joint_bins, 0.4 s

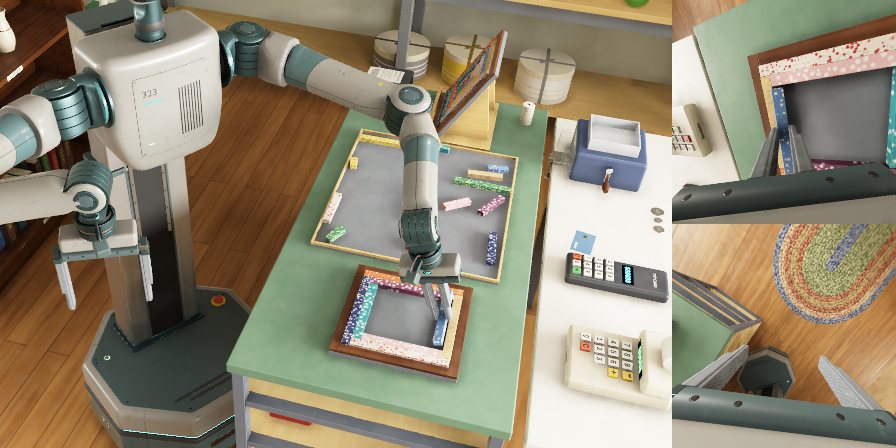R joints 101 65 -85 120 -79 101 -97, 491 -362 271, -1 0 -100, -47 -88 0, 128. L joints 84 30 -98 73 -111 79 -7, 774 276 56, 21 22 -95, -79 -54 -30, 18. Torso joints 728. Base. Camera 1532 -737 1341, -57 51 -64, 64 77 4

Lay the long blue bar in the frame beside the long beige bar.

128 128 128 128 128 128 128 255 122 141 135 142 123 107 135 1 128 128 128 128
